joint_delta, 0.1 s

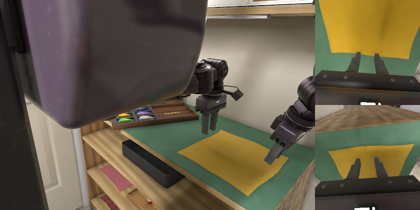R joints 67 46 -87 91 -63 -5 45, 487 -152 855, 3 29 -96, -100 9 0, 34. L joints 18 -3 -27 85 28 -102 85, 508 69 853, 0 -1 -100, -100 8 0, 34. Torso joints 788. Base. Camera -105 -283 1202, 66 66 -36, 71 -71 1

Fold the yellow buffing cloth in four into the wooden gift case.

R494499498494507499494500 L498497503492499509496500
